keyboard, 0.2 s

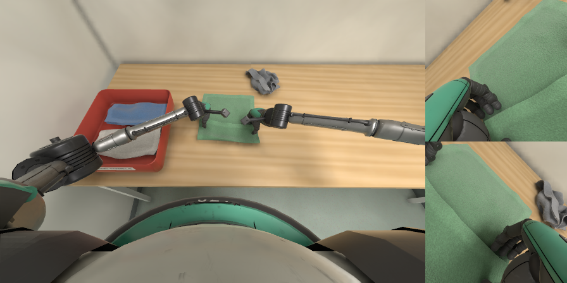R 180 535 379, 0 100 -1, -13 1 99, 44, tips 15 17 124, 21 76 125, 4 77 125, -12 77 121, -27 78 110. L -32 535 415, 0 100 1, -13 0 -99, 44, tips 15 -17 124, 21 -76 125, 4 -76 126, -13 -77 122, -27 -79 109. Base. Head 0 57. Camera 1355, 0 87 49, 100 0 0

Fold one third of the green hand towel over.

R> s1 x6 thumb 0 2 1 index 0 -4 0 middle 0 -4 0 ring 0 -4 0 little 0 -2 0 L> s1 x6 thumb 0 -3 1 index 0 5 0 middle 0 4 0 ring 0 4 0 little 0 4 0
